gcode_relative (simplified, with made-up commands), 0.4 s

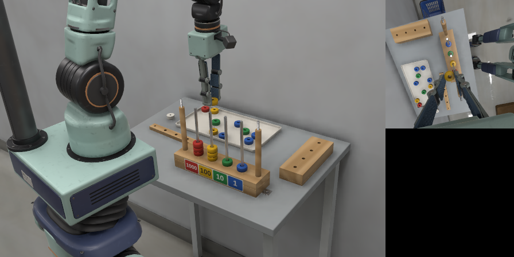R 391 37 238, 1 0 -100, -98 -22 -1, 28. Base. Camera -379 -819 781, 55 68 -49, 75 -66 -7

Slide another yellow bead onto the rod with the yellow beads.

G91 G1 X-13.8 Y-3.6 Z-6.5 A-0.2 B-0.1 C-1.9 S22.2
